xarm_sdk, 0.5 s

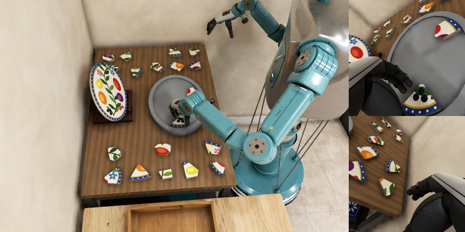R 399 -290 118, 0 0 -100, 100 0 0, 96, tips 15 -12 123, 21 106 124, 4 106 125. L 467 250 64, -7 3 -100, -78 62 7, 55, tips 15 -10 125, 24 -81 126, 7 -79 126. Base. Camera 299 1051 1107, 15 -61 -78, -97 -26 2
right.set_servo_cartesian([398.8, -289.8, 117.5, 179.9, -0.1, 90.2])
right.set_gripper_position(850)
right.move_thumb(15.1, -12.1, 123.1)
right.move_index(21.2, 105.7, 124.2)
right.move_middle(4.1, 106.4, 125.3)
left.set_servo_cartesian([466.5, 250.4, 64.1, 175.9, -1.3, -128.3])
left.set_gripper_position(486)
left.move_thumb(14.9, -10.2, 124.5)
left.move_index(24.3, -81.3, 125.8)
left.move_middle(7.1, -78.9, 125.8)
base.move(0.0, 0.0, 0.0)

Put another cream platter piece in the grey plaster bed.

right.set_servo_cartesian([398.7, -289.9, 117.9, 179.9, -0.1, 90.2])
right.move_thumb(15.0, -12.0, 123.1)
right.move_index(21.2, 105.6, 124.3)
right.move_middle(4.0, 106.3, 125.3)
left.set_servo_cartesian([421.6, 343.5, 70.4, 177.6, 0.3, -107.5])
left.set_gripper_position(679)
left.move_thumb(14.8, -0.4, 124.5)
left.move_index(24.3, -92.6, 125.8)
left.move_middle(7.1, -92.6, 125.8)
base.move(0.2, 0.0, 0.0)
